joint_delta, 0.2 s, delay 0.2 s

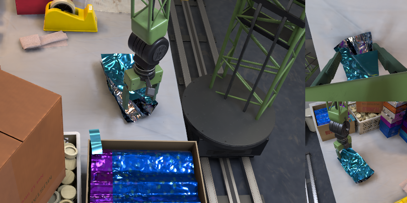R joints 4 70 117 1 -7 105, 717 -50 810, 1 0 -100, 94 -34 1, 92. Torso joints 938. Base. Camera 1455 486 1821, -56 -37 -74, -65 75 13

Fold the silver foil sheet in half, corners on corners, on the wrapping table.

R514459536524479470500 B500500500
